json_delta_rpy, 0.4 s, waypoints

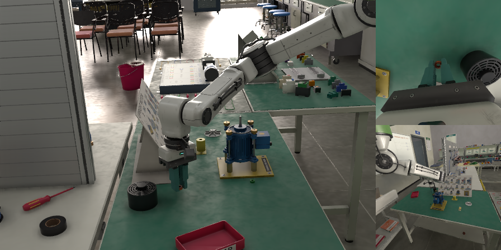R 871 35 776, 1 0 -100, 84 54 1, 17. Base. Camera 839 1113 1369, 0 -93 -36, -100 2 -5

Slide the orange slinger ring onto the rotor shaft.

{"arm": {"position": {"x": -83.0, "y": -66.5, "z": 97.8}, "rotation": {"roll": -0.3, "pitch": 0.2, "yaw": 1.0}, "grip": 0.00}, "base": {"forward": 0.0, "left": 0.1, "turn_left": 0.0}}
